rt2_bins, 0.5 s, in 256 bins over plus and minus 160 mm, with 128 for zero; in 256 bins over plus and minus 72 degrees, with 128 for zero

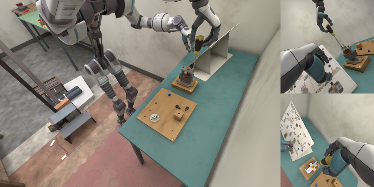R 600 186 1150, -22 -10 -97, 90 37 -24, 41, tips 21 28 153, 34 88 155, 9 89 154. L 498 393 958, 53 -31 -79, -67 41 -61, 41, tips 21 -28 153, 30 -89 155, 6 -89 154. Base. Camera 802 -479 1524, -48 45 -76, 78 62 -12

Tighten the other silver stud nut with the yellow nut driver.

0 128 127 127 130 125 209 169 128 128 128 128 128 128 128 128 128 128 128 128 128 128 128 167 128 128 128 128 128 128 128 128 128 128 128 128
